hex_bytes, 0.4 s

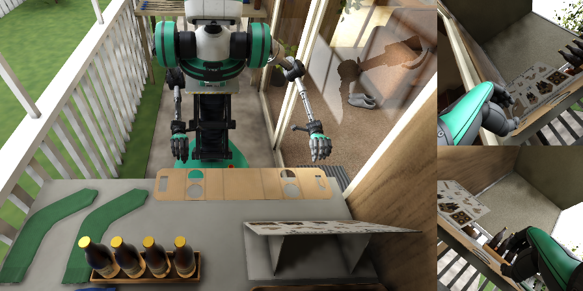R -122 819 656, 11 41 -90, 16 -91 -39, 30, tips 15 22 124, 21 67 125, 4 68 125, -12 70 122, -28 72 109. L 443 816 671, -14 41 -90, 12 91 39, 28, tips 15 -24 124, 21 -67 125, 4 -68 125, -12 -70 122, -28 -72 109. Base. Camera 865, 2 74 67, 100 -3 0

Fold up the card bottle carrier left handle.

7F46598354717457EBAC98008127FD8008008008008008008008008008008008007BD9D1829B927A28C3ABD800800800800800800800800800800800800800800800800800800
